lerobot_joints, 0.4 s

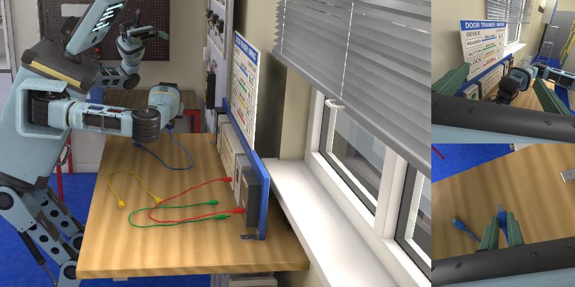R joints 111 21 -82 102 -91 62 -4, 469 74 108, 5 57 -82, 100 -9 0, 15. L joints 93 50 -14 132 -88 60 12, 402 139 444, 48 -87 -7, -87 -47 -15, 110. Torso joints 416. Base. Camera 422 -1914 764, 11 93 -35, 99 -11 4
{"right_j1.pos": 110.7, "right_j2.pos": 20.6, "right_j3.pos": -82.2, "right_j4.pos": 102.2, "right_j5.pos": -90.9, "right_j6.pos": 62.2, "right_j7.pos": -4.0, "right_grip.pos": 14, "left_j1.pos": 92.9, "left_j2.pos": 49.7, "left_j3.pos": -14.4, "left_j4.pos": 132.2, "left_j5.pos": -87.6, "left_j6.pos": 59.9, "left_j7.pos": 11.5, "left_grip.pos": 100, "t1.pos": 415.6, "forward.pos": 0.0, "left.pos": 0.0, "turn_left.pos": 0.0}

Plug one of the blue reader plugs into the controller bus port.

{"right_j1.pos": 111.9, "right_j2.pos": 26.6, "right_j3.pos": -83.8, "right_j4.pos": 108.9, "right_j5.pos": -101.8, "right_j6.pos": 62.1, "right_j7.pos": 17.2, "right_grip.pos": 0, "left_j1.pos": 93.0, "left_j2.pos": 49.6, "left_j3.pos": -14.4, "left_j4.pos": 132.1, "left_j5.pos": -87.7, "left_j6.pos": 60.0, "left_j7.pos": 11.6, "left_grip.pos": 100, "t1.pos": 415.6, "forward.pos": 0.2, "left.pos": 0.0, "turn_left.pos": 0.0}
